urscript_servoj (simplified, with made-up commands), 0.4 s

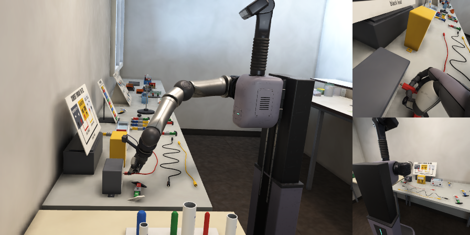R joints 91 -10 48 55 92 71 3, 578 47 37, 48 20 -86, -22 -91 -34, 1, tips 13 29 90, 16 47 91, 5 37 56, -8 33 51. Torso joints 828. Base. Camera 688 1261 568, -23 -95 -23, -97 22 6
servoj([1.5815, -0.1733, 0.8300, 0.9533, 1.6034, 1.2323, 0.0588])
rq_move(253)
set_thumb([0.013, 0.029, 0.090])
set_index([0.016, 0.047, 0.091])
set_middle([0.005, 0.037, 0.056])
set_ring([-0.008, 0.033, 0.051])
set_torso([0.828])
set_base([0.000, 0.000, 0.0000])

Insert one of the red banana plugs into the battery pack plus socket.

servoj([1.5336, -0.2126, 0.8339, 0.8140, 1.6222, 1.2604, 0.0239])
rq_move(255)
set_thumb([0.017, 0.048, 0.078])
set_index([0.020, 0.029, 0.078])
set_middle([0.005, 0.037, 0.053])
set_ring([-0.008, 0.033, 0.049])
